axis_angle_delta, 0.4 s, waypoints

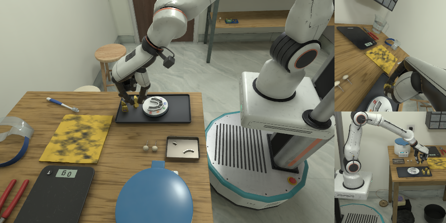R 585 259 88, 1 1 -100, 95 30 1, 1, tips 22 49 177, 23 81 179, 9 62 96, -14 58 85, -30 57 77. Base. Camera 355 658 528, 18 -63 -76, -97 -22 -5

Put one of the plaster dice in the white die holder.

position: -0.5 -0.3 0.0; rotation: 0.02 0.02 1.00 9.0; gripper: 0.0; thumb: 0.1 0.5 -0.1; index: 0.1 -0.4 -0.1; middle: 0.0 0.0 0.0; ring: 0.0 0.0 0.0; little: 0.0 0.0 0.0
base: 0.0 0.0 0.0
